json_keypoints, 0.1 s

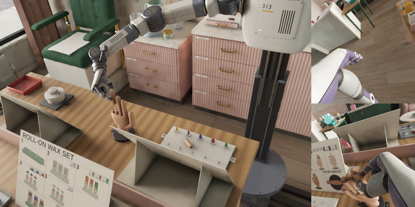R 579 -541 218, 11 81 -57, 99 -13 0, 4, tips 15 35 124, 16 62 125, 7 45 62, -10 43 56, -22 41 51. L 450 250 431, 0 0 -100, -94 -34 0, 96, tips 15 12 123, 21 -106 124, 4 -106 125, -13 -107 122, -28 -104 102. Base. Camera 1269 137 913, -65 -43 -62, -50 86 -8
{"right": {"points": [566.1, -638.3, 286.6, 567.2, -539.0, 218.2, 590.8, -542.1, 218.2], "thumb": [15.2, 34.7, 123.8], "index": [16.1, 61.6, 125.1], "middle": [6.6, 45.5, 62.4], "ring": [-10.2, 43.4, 55.7], "little": [-21.8, 41.5, 51.0]}, "left": {"points": [450.0, 249.3, 550.8, 395.5, 229.7, 430.7, 504.5, 269.5, 430.8], "thumb": [15.0, 12.0, 123.1], "index": [21.1, -105.6, 124.2], "middle": [4.0, -106.2, 125.3], "ring": [-12.6, -106.9, 121.5], "little": [-28.2, -104.4, 102.2]}, "base": [0.0, 0.0, 0.000]}

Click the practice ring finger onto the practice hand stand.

{"right": {"points": [572.6, -638.3, 284.8, 576.2, -539.4, 216.3, 596.0, -542.1, 216.3], "thumb": [17.1, 51.9, 117.4], "index": [18.5, 44.5, 119.1], "middle": [6.6, 45.5, 62.3], "ring": [-10.5, 42.8, 55.8], "little": [-21.2, 40.7, 51.8]}, "left": {"points": [449.9, 249.8, 550.5, 395.4, 230.2, 430.5, 504.3, 270.0, 430.5]}, "base": [0.0, -0.1, 0.000]}
